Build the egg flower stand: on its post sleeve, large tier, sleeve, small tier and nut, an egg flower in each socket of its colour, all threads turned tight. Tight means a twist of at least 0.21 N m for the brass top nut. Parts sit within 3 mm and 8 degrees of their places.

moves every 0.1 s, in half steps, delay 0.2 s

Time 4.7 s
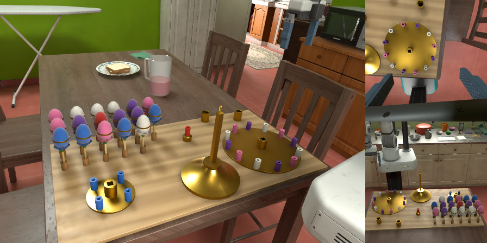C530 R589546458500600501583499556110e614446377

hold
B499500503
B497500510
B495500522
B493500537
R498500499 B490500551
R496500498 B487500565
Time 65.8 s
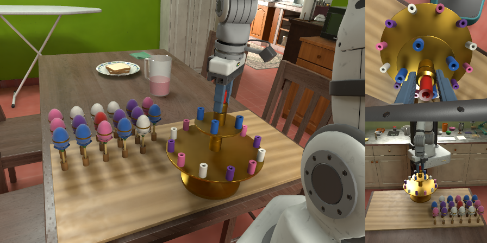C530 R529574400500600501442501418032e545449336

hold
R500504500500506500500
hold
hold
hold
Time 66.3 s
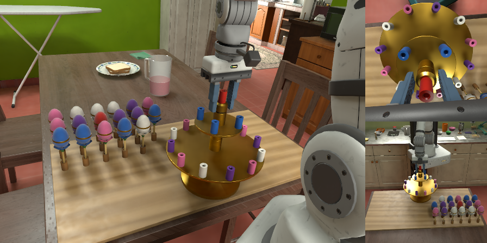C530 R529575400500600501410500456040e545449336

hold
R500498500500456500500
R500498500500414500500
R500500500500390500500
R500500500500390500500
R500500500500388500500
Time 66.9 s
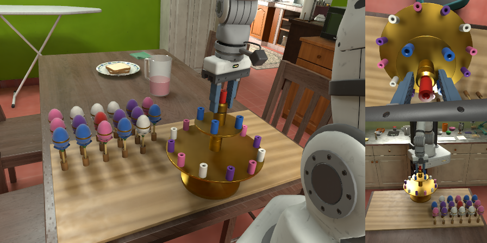C530 R529574400500600501426501433040e545449336

R500500500500388500500
R500500500500388500500
R500500500501388498500
R500500500501388498500
R501500498500388500500
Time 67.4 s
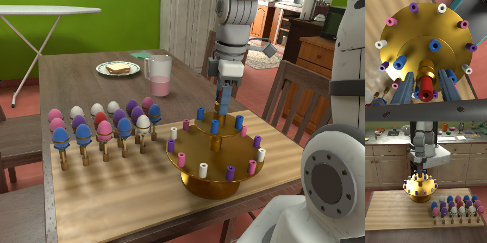C530 R529574400499600501514501401040e545449336

R500500500500388500500
R500500500500388500500
R500500500500388500500
R500500500500390500500
R500500500500390500500
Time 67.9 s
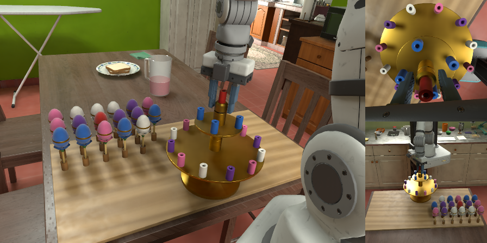C530 R529574400500600501590501457040e545449336

R500500500501388498500
R500500500501388498500
R500498500500388500500
R500498500500388500500
R500500500500388500500
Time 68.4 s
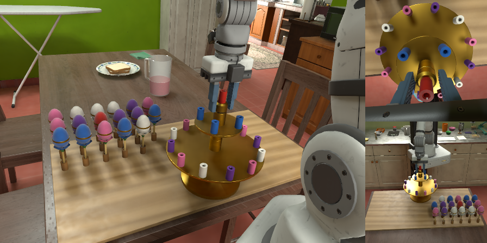C530 R529575400500600501586499550040e545449337

R500500500500388500500
R500500500500388500500
R502500501500388500500
R501500498502388501500
R500500500502390501500
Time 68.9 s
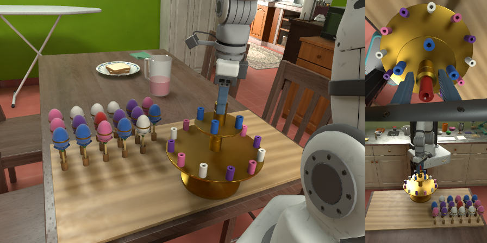C530 R529574400500600501506499600040e545449337

R500500500501390498500
R500500500501388498500
R500500500500388500500
R500498500500388500500
R500498500500396500500
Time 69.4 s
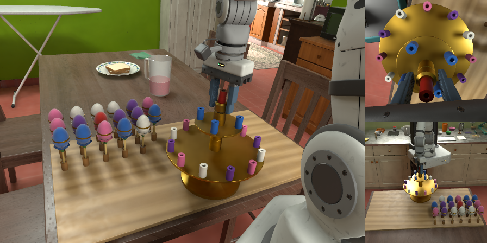C530 R529574400500600501421499561040e545449337

R500500500500432500500
R500500500500472500500
hold
R500500500500500500487
hold
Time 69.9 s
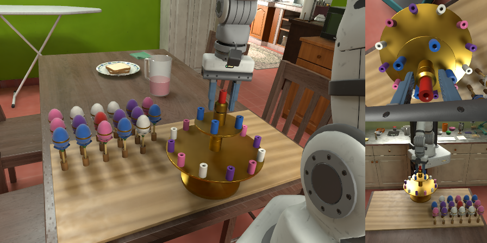C530 R529574400500600501400500496040e545449337

hold
hold
hold
hold
hold
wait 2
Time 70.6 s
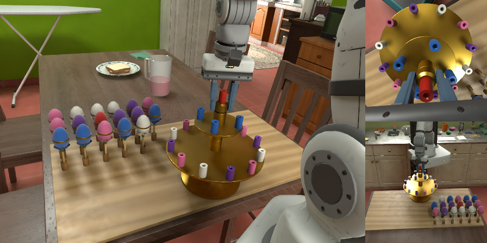C530 R529574400500600501400500496032e545449337

R500500500500500500495
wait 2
R500500500500544500500
R500500500500586500500
R500500500500610500500
R500500500500610500500
R500500500500612500500
R500500500500612500500
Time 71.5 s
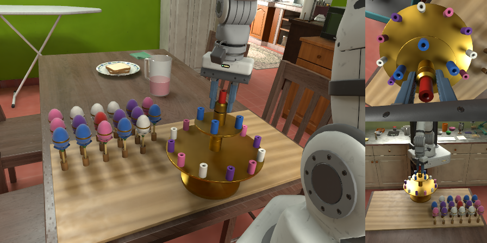C530 R529574400500600501409500542032e545449337

R500500500500612500500
R500500500500612500500
R501500498500612500500
R501500498500612500500
R501500498500612500500
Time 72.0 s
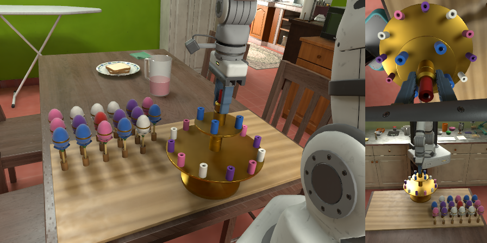C530 R529574400500600501484499599032e545449337

R501500498500612500500
R501500498500610500500
R501500498500610500500
R501500498500612500500
R501500498500612500500
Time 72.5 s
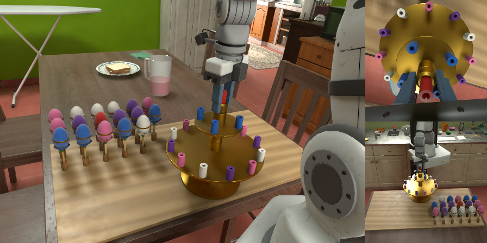C530 R529575400500600501573499568032e545449337

R501500498500612500500
R501500498500612500500
R501500498500612500500
R501500498500612500500
R501500498500612500500
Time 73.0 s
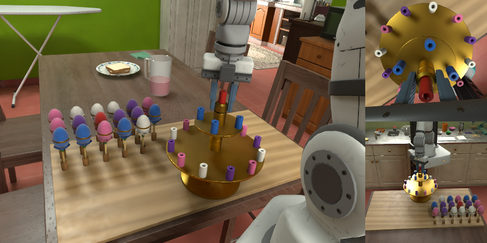C530 R529575400500600501598500478032e545449337

R501500498500612500500
R501500498500612500500
R501500498500612500500
R500500500500612500500
R500500500500612500500
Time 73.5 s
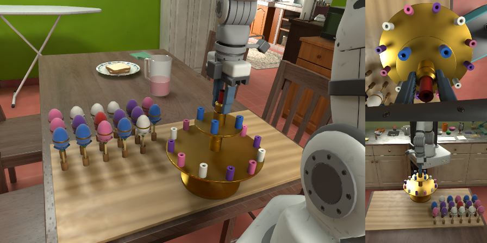C530 R529575400500600501536501407032e545449337

R500500500500612500500
R500500500500612500500
R500500500500610500500
R500500500500604500510
R500500500500568500509
